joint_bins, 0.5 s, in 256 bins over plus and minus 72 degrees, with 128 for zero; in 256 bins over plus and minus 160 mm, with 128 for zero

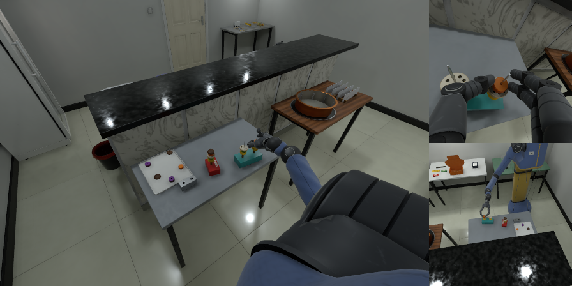R joints -12 29 33 100 -27 -43 114, 664 -818 163, 71 -39 -59, -28 -92 27, 27, tips 0 -22 175, 15 29 178, -15 26 178. Torso joints 934. Base. Head -38 42. Camera 118 -62 956, 58 -46 -67, -62 -78 0

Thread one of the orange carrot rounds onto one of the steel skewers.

128 128 128 128 128 128 128 49 128 124 129 128 130 128 128 134 130 128 128 128 128 128 128
